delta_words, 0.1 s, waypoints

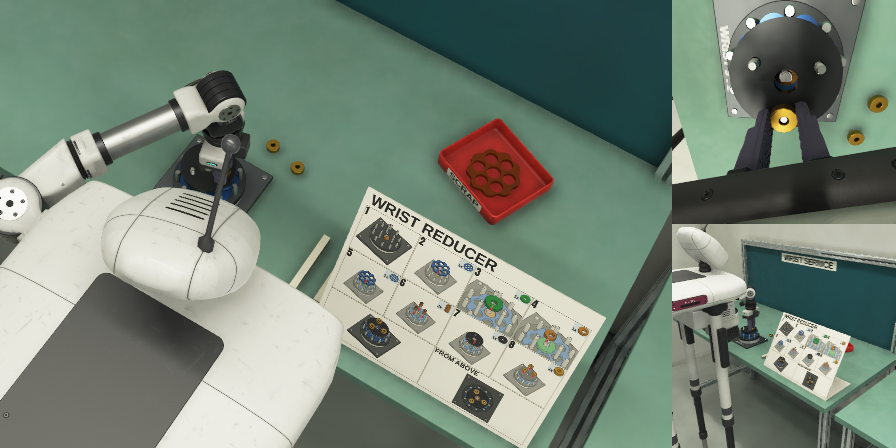R -73 1691 1019, 0 100 -1, 25 0 97, 24. Base. Camera 1791, 7 88 48, 100 -7 0

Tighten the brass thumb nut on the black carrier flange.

R up 1 cw 55 close 24 B501500500
